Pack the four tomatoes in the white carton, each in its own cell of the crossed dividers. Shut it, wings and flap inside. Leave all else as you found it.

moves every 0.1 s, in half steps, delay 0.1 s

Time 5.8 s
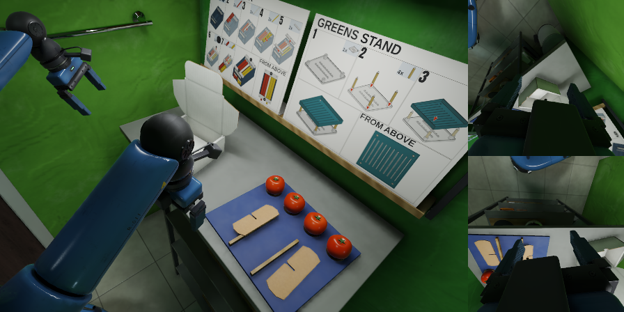C543 R480621333498599516420489559094e443587258 L402614423532592521514473595094e358583339

hold
L498502487501504503500
L494504469504508505500
L489508446509514509500
L485512421512522516500
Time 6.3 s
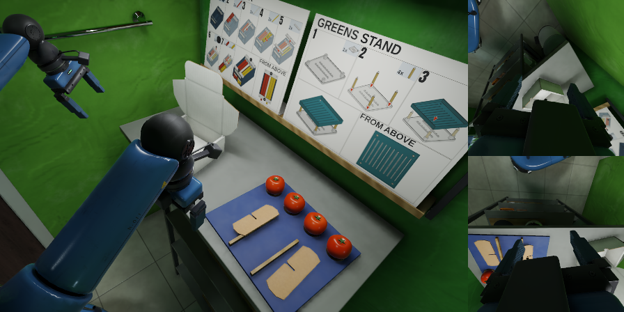C543 R480621333498599515420489559094e443587259 L401615419530593522519471594094e358584336

L482514405513526518500
L480514400513528518500
L479514402514528517500
L481514407514526517500
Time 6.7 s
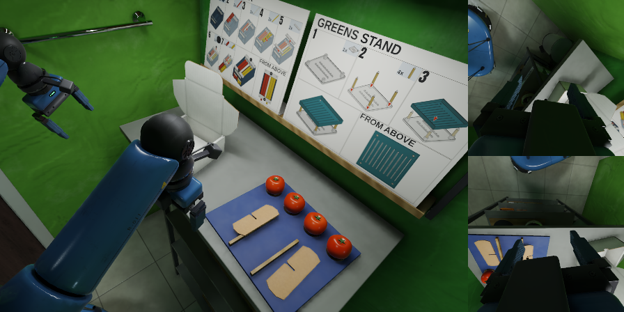C543 R480621333498599516420489559094e443587259 L398618398522594526542467585094e352587317

L484514422510522515500
L489510446506516510500
L494504469503508506500
hold
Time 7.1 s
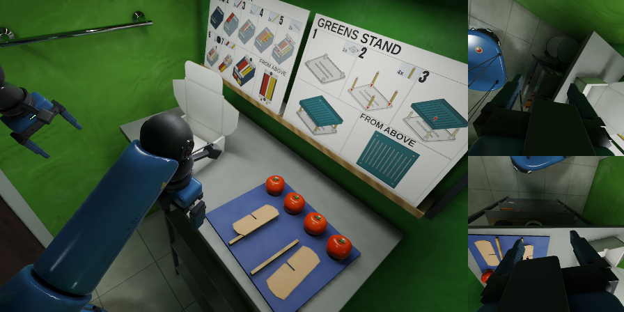C543 R480621333498599516420489559094e443587259 L395620382517594530557466575094e342586302

hold
hold
hold
L500500500 B502501499
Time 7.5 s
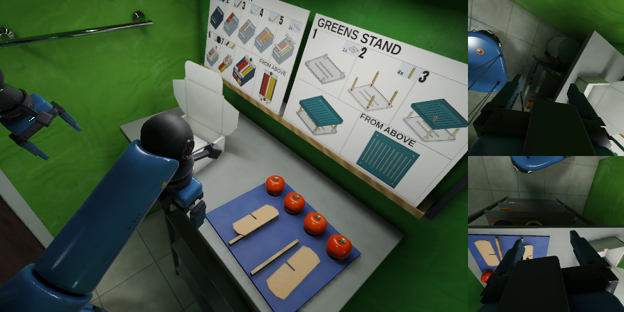C543 R480621333498599516420489559094e443587259 L395620382516594530557466575094e341586301

B507503495
B513506491
B520509487
B526512483
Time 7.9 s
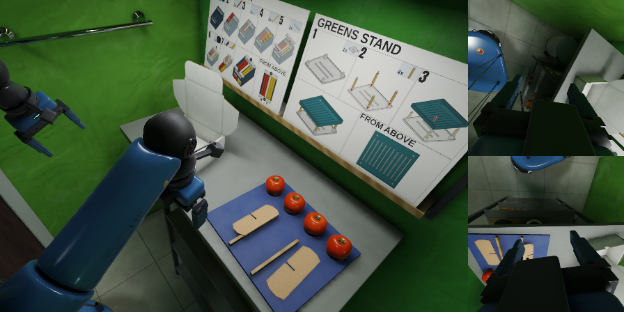C543 R482621336498599516421489561094e443587263 L398620387517594530559466573094e342586308

B531515479
B534516477
B536516476
B537517475
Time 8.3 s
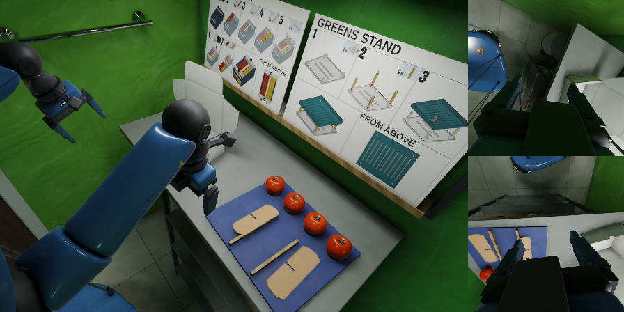C543 R487621345499599516425489566094e443587272 L406620401519594529563466570094e345586322

B537517474
B537516475
B535516476
B531515478
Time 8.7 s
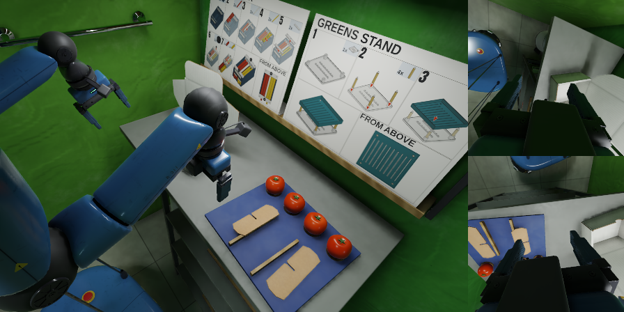C543 R495621355501599516431489571094e445587286 L418620417521594527569466564094e352586343

B527512481
B522510486
B516508490
B509505493
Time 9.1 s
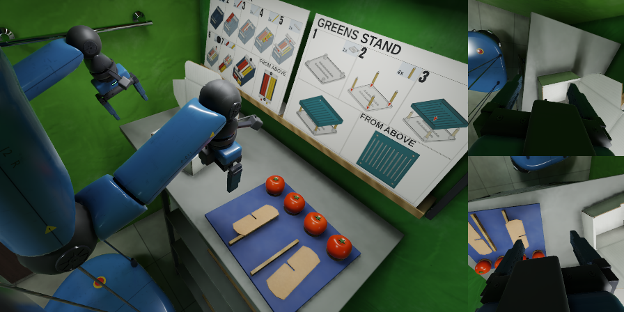C543 R501621363501599515435489575094e447587298 L428620429522594526572466560094e358586361

hold
hold
hold
hold
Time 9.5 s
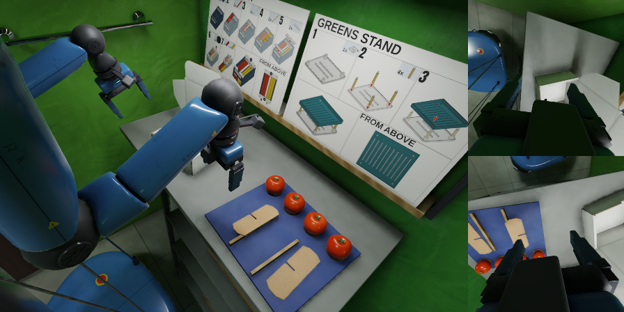C543 R501621362501599516435489575094e447587298 L429620429523594526572466560094e358586362

hold
R501500503
hold
hold
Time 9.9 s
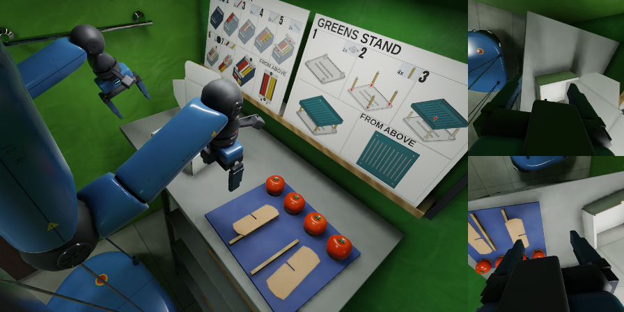C543 R501621363501599516435489575094e447587298 L429620429523594526572466560094e358586362

hold
R499498497500502500500 L499498497500500500460
R500500500501518503500 L505498496501506498460
R500500500502538505500 L509498491502512497460
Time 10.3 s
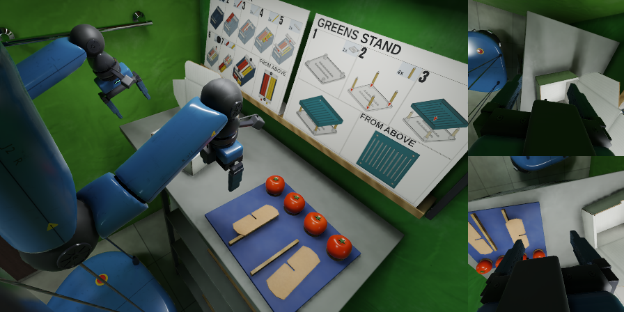C543 R501621362502599516440488579094e447587298 L429620429524594526573465559094e358586362

R500500500501558510500 L513496484501520494500
R500500500500576512500 L518494480500526491500
R500500500502582513500 L520494477501530489500
R500498500502582513500 L521494475504532489500
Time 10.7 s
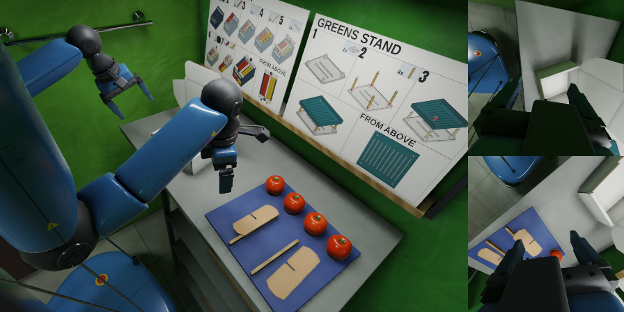C543 R501621362502599516482485597094e447587298 L432619426532592522580461546094e357585361

R500498500501584514500 L521492475504532489500
R500500500501584514500 L521492475502532488460
R500500500501584514500 L521494475501532489464
R500500500502580513500 L521494475503532490500
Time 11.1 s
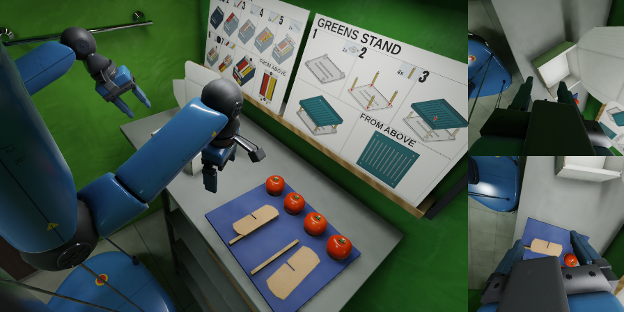C543 R501621362501599516553486584094e447587298 L438617419546588514585452521037e354585358

R500500500501568510500 L521494475504532489500
R500500500500554509472 L519494474501532489500
R504502500499536506500 L519492474501532489500
R510506499499524502500 L520492477503528490500
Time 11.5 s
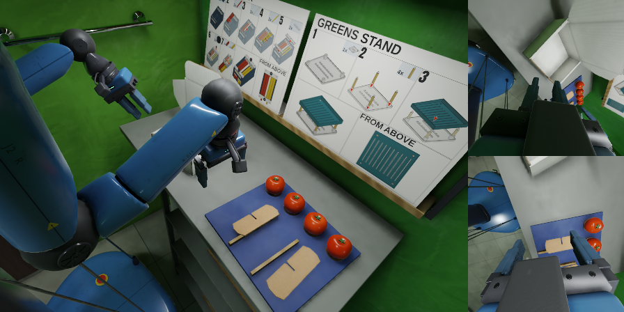C543 R501621362501599515583491554090e448587298 L442616413555583503583445499030e354585357

R518510496499524502500 L514496483502520492500
R524512495498530503500 L509498489500514496500
R526514494498536503500 L503498495
R526514494498536503500 L500498500500502500500
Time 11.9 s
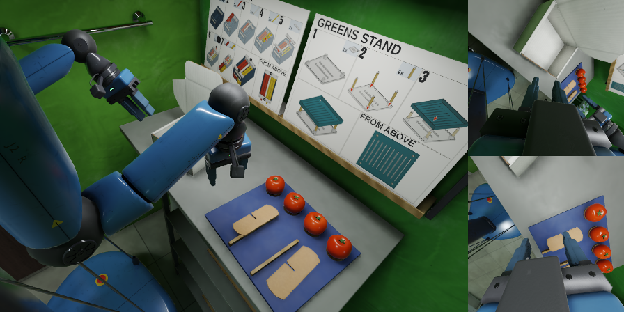C543 R505624362502599514593493537066e449587300 L445615411558581498581442489030e354585358

R525516496498536503500
R527516497498538503500
R528514495498538503500
R526514494498536503500
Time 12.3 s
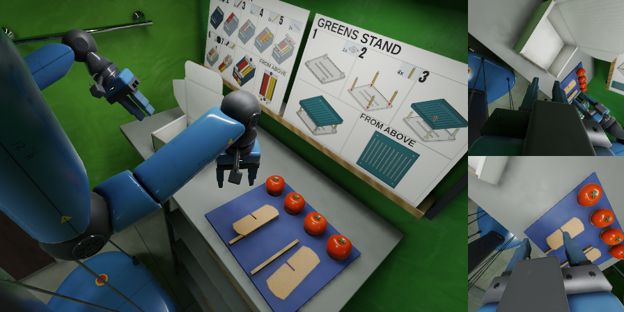C543 R511627361503599511600496509066e451587302 L445615411558581498581442489030e354585358

R526516494498536503500
R526514494498536503500
R526514494498536503500
R526516494496536503500
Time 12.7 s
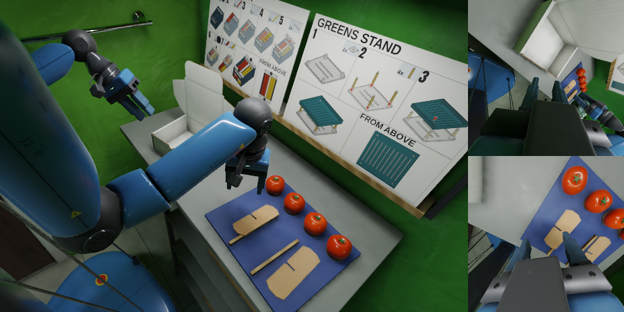C543 R517631360503600509598499481066e454587304 L445615411558581498581442489030e354585358

R528516495496536503500
R528516495498538503500
R528514495498538503500
R526514494496536503500
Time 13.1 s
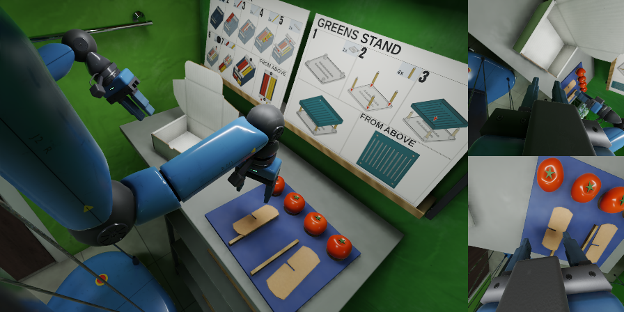C543 R524635359502600506588501453066e458586307 L445615411558581498581442489030e354585358

R526516494496536503500
R526516494496536503500
R525516496496536503500
R525514496497534501500
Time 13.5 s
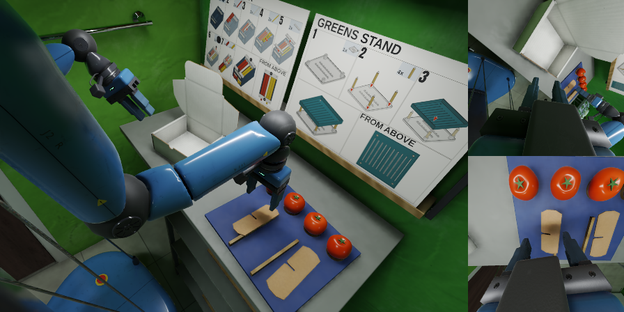C543 R530638358501600502571501430066e463585310 L445615411558581498581442489030e354585358

R518510496497524501500
R511506497497516501500
R505502498500508500500
hold
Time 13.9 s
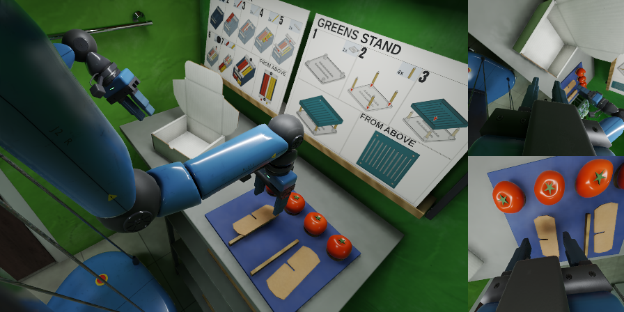C543 R533641357501600500558500419066e467584312 L445615411558581498581442489030e354585358

R500500500500500500500
hold
R500502500
R498516499
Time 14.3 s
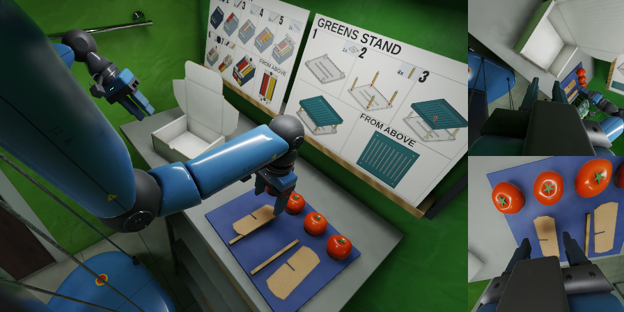C543 R534641357501600501558500419066e467584312 L445615411558581498581442489030e354585358

R498532499499500502500
R498546499
R497554501499498502500
R496546500
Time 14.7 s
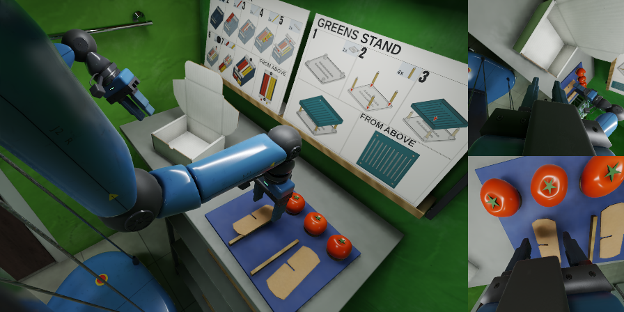C543 R533649357500600500558500419066e467584312 L445615411558581498581442489030e354585358

R498530499
R500524500
R500520500
hold
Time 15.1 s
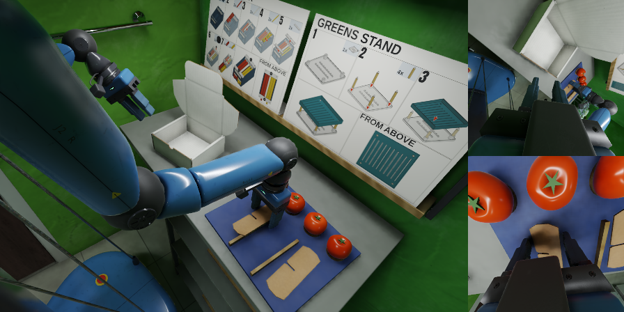C543 R533656357499600500559500419066e468584313 L445615411558581498581442489030e354585358

R498504499
hold
R498504499499500502483
hold
hold
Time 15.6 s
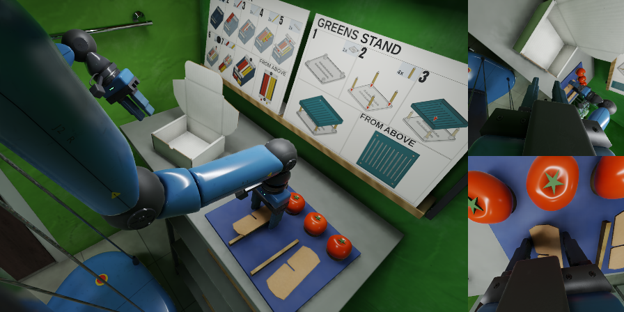C543 R533656357499600500559500419066e468584313 L444615411558581498581442489030e354585358

hold
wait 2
R498504499500500500497
hold
hold
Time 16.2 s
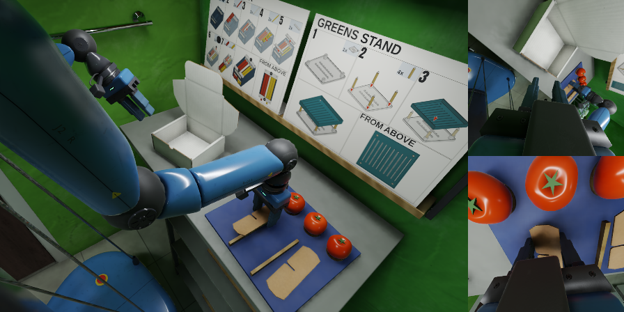C543 R533656357499600500559500419051e468584313 L444615411558581498581442489030e354585358

R497486501 L509498489502506497500
R496466503 L520494477502512492500
R491448509505500503500 L530488462503518486500
R479442521513498505500 L540486449505526482500
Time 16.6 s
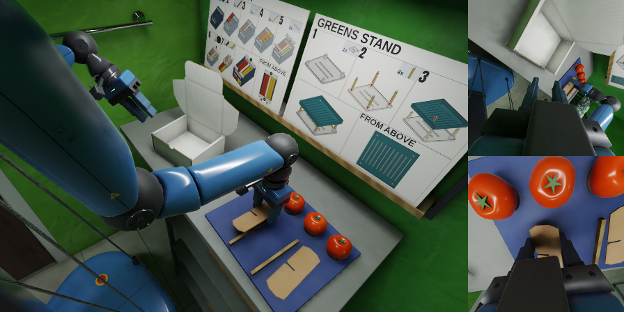C543 R532652357499600500559501419051e467584312 L448614408561579495577439483030e354585358

R465450533522498510500 L544484442506528481500
R451462544529498514500 L545484440506528481500
R445468550531496515500 L544484442506530481500
R444470551532494516500 L541484447505528482500
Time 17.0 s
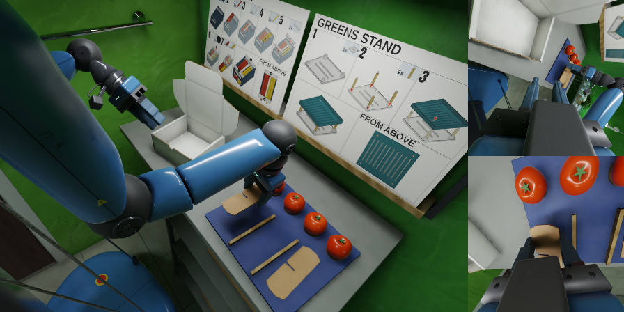C543 R522640366489597520559523423051e462586309 L459611393571569483560429462030e351585361

R444470551531494517500 L531488460505520487500
R442470550531494519500 L519492474503514490500
R443468549530494521500 L510496487
R443468549529492523500
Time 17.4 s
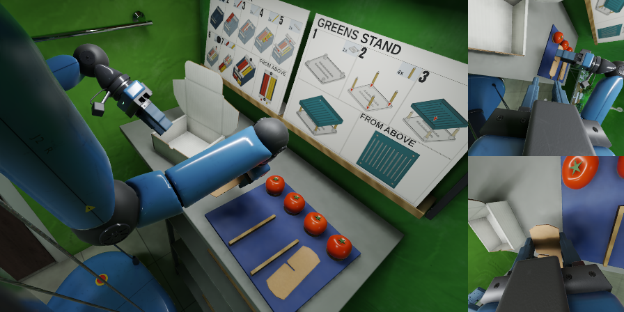C543 R510634376476589539558545432051e459586307 L464609387573564477550427454030e352585363

R442468548526492524500
R443468546525492525500
R445468545525490525500
R446468543524490527500
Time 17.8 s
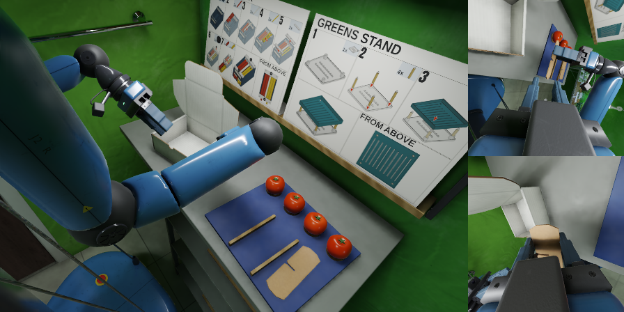C543 R497627386458574553551567447051e458586307 L464609387573564477549426454030e352585363

R447470542522490526500
R452472537519490524500
R462478527514492519500
R477484517509496512500
